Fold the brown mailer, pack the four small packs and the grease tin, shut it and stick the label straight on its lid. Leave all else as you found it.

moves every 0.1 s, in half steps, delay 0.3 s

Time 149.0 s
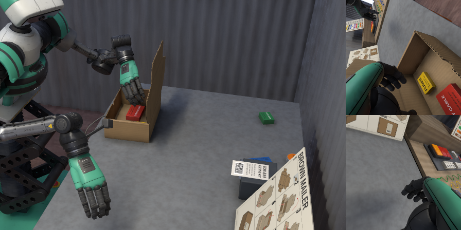C532 R460706470500600500557500418075t515502625i521592626m504592625r487592621l472593607e367682509 L478709614550586492515500599053t516487625i521418625m504420625r487419622l472418609e435715704

L518522589t500496500i500505500m500503500r500504500l500503500e461504558
L514544542t500496500e466510532
L510554510503500500500t500496500i500505500m500504500r500505500l500505500e474514512
L507556500t500495500m500504500
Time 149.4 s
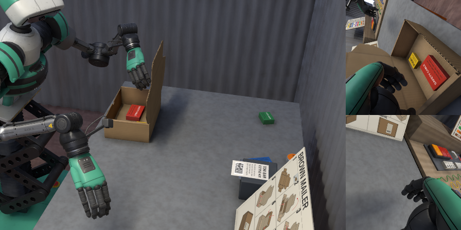C532 R460706470500600500557500418075t515502625i521592626m504592625r487592621l472593607e367682509 L482707642550586492515501599043t515483625i521425625m504425625r487425621l472423609e428715722

L504554499t500499500i500501500m500499500
L504548502t501490498i500504499m500502500
L504532502t500498500i500502500r500502500l500502500
L501514502t500496500i500504500m500504500r500505500l500505500
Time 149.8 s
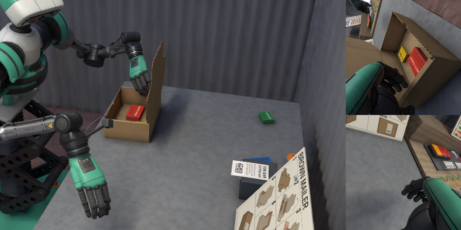C532 R460706470500600500557500418075t515502625i521592626m504592625r487592621l472593607e366682509 L484719645549587492516500599033t515478625i521430625m504430625r488430621l472428609e421718726

Lt499498501i500503501m500504501l500505500
Lt500496500i500504500m500504500r500505500l500505500
Lt500496500i500505500m500505500r500505500l500505500
Lt500495500i500506500m500506500r500505500l500505500
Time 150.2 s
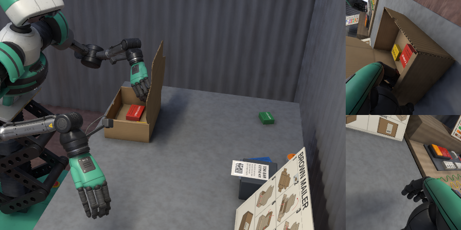C532 R460706470500600500557500418075t515502625i521592626m504592625r487592621l472593607e367682509 L485725645550587493515500599026t515474624i521433625m504431625r488433621l472431609e418720727

Li500505500r500505500l500506500
Lt500496500i500505500m500505500r500505500l501506500
Lt500495500i500506500m500506500r500505500l501506500
Lt500495500i500506500m500506500r500505500l500506500
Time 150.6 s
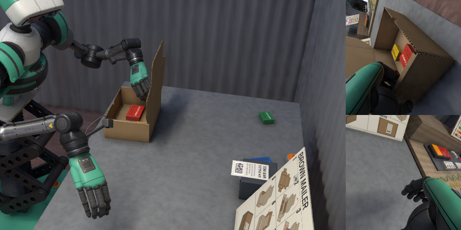C532 R460706470500600500557500418075t515502625i521592626m504592625r487592621l472593607e367682509 L485725645550587493515500599015t515469624i521439626m504438625r488439622l472437609e418720727

L500500500t500495500i500500499m500506500r500505500l500505500
L500500500t500493498i499505498m500502499r500501499l500504500
Lt502479492i499511496m501504497r500503499l501502499
Lt504468484i499517493m501507495r501505498l501502499
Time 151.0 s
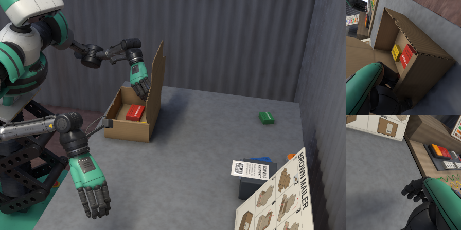C532 R460706470500600500557500418075t515502625i521592626m504592625r487592621l472593607e367682509 L485725645550587493515500599007t515466625i521444626m504443626r487444622l472445609e418720727

Lt504466483i499518493m501508496r501504498l501503499
Lt504466483i498518492m500509496r501505498l501502499
hold
Lr500504499l500502499
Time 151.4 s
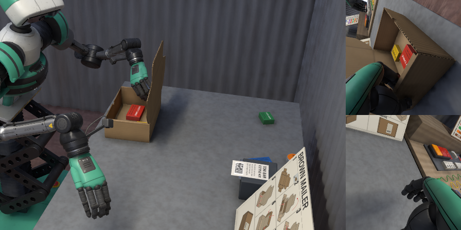C532 R460706470500600500557500418075t515502625i521592626m504592625r487592621l472593607e367682509 L485725645550587493516499599004t516464624i522445625m504445625r487445622l472446609e418720727

hold
L501500502
L501500504500496500500
L501500512500494500500i498519492m501508496r501505498
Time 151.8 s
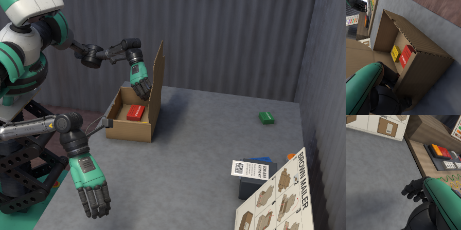C532 R460706470500600500557500418075t515502625i521592626m504592625r487592621l472593607e367682509 L485725645549587493516499599003t516464624i522445626m504445625r488446622l472446609e418720727

L500500520500492500500
L500500527500490500500
L500500534500486500500
L500500537500484500500
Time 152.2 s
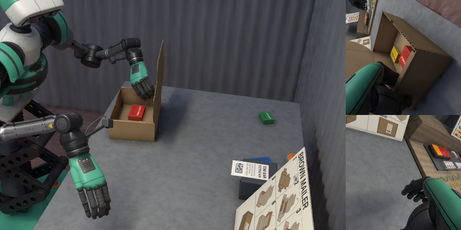C532 R460706470500600500557500418075t515502625i521592626m504592625r487592621l472593607e367682509 L485725647550587494513499599003t516463624i523445626m504445625r487446622l472447609e418720728

L501500539500484500500
L502500543499482498500
L501500546499480498500
L500500544500480500500t501467484i495519491l501501500
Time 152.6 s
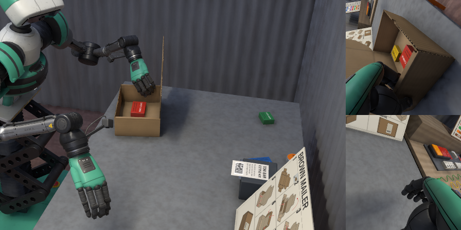C532 R460706470500600500557500418075t515502625i521592626m504592625r487592621l472593607e367682509 L485725654550587499503499600003t517464624i525445626m504445625r488446622l473447609e414719732

L502500543500480500500
L502500540500480500500e476500515
L501498539500482500500e478500511
L499498536500482500500
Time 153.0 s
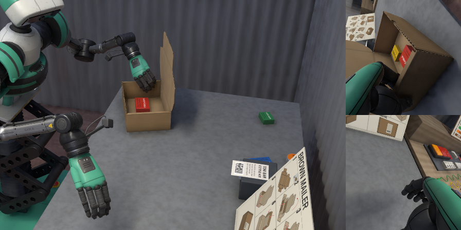C532 R460706470500600500557500418075t515502625i521592626m504592625r487592621l472593607e367682509 L485725664550587506488500599003t516463624i519445626m504445625r488446622l473447609e408718738

L499496533502484499500
L501498529502486499500
L502498523500488500500
L500498517500490500500l499500500
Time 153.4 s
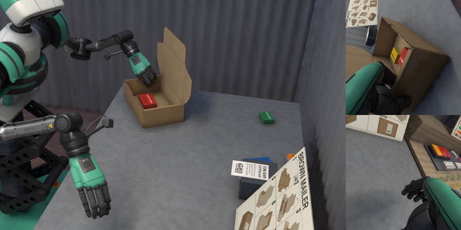C532 R460705470500600500557500418075t515502625i521592626m504592625r487592621l472593607e367682509 L485725673548587512475500597003t515463624i516445626m504445625r488447621l473447609e403717741

L498498511
L499500506500496500500
L500500503i503521491m500507497l500501500
hold
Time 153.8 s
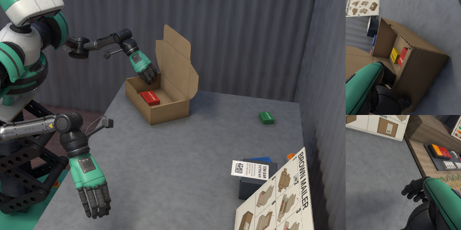C532 R460706470500600500557500418075t515502625i521592626m504592625r487592621l472593607e367682509 L485725678547587517467500594003t515463624i516445626m504445625r488447621l473447609e400717743

hold
Li498520491l501501500
Lt499483493i498510496m501503498r500502499l500501500
Lt499500500i498500500m500499500r500499500l500499500
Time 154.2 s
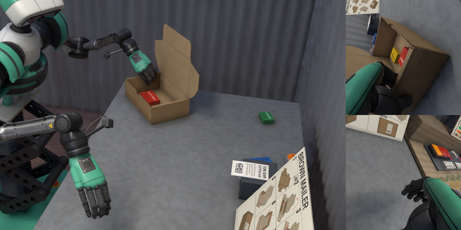C532 R460706470500600500557500418075t515502625i521592626m504592625r487592621l472593607e367682509 L485725678547587517466500594003t517463624i522444626m503446625r488447621l472448609e400717743

Lt498501500i497499500
Lt498501500i499498500m500498500r500498500l500497500
Lt499501500i500498500m500498500r500497500l500497500
Lt499502500i500497500m500497500r500496500l500496500
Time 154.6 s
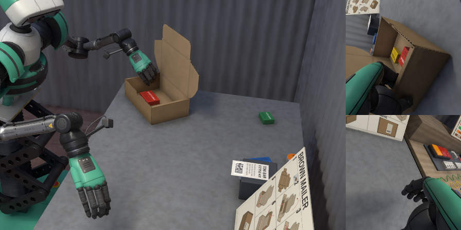C532 R460706470500600500557500418075t515502625i521592626m504592625r487592621l472593607e367682509 L485725678547587517466500594006t518465625i522443626m504445625r488447621l473448609e400717743

Lt499507499i500491499m500492500r500490500l498489500
L500498500t498511499i500489499m500489500r500487500l500486500
Lt499507500i499492499l500488500
Ll501493500
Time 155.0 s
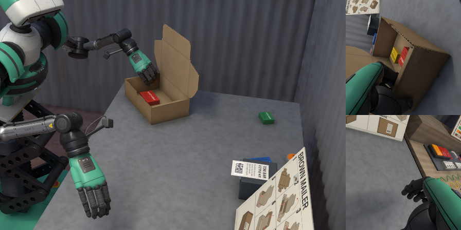C532 R460706470500600500557500418075t515502625i521592626m504592625r487592621l472593607e367682509 L485725678547587517466500594011t517467625i522441626m503442625r488443621l473444609e400717743

Ll500497500
hold
L497484500t499504500i500496500m500495500r500495500l500495500
L493456498t499505500i500494500m501494500r500494500l500493500
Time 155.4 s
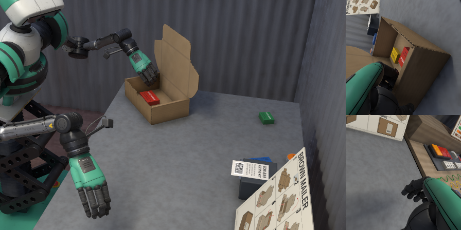C532 R460706470500600500557500418075t515502625i521592626m504592625r487592621l472593607e367682509 L485725678547587517466500594029t516475624i521431625m503432625r488431621l472430609e400717743

L487432492
L479420488t500503500
L472424506495492504500m500499500
L470440540486478508500e492496506
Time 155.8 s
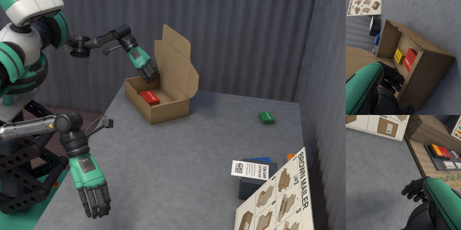C532 R460706470500600500557500418075t515502625i521592626m504592625r487592621l472593607e367682509 L485720678547587517466500594035t515478625i521428625m504428625r488427621l472426609e402716743

L469458572478466514500e468516504
L469470592473458520500e457528499
L471478603471454521500
L474480606471454521500
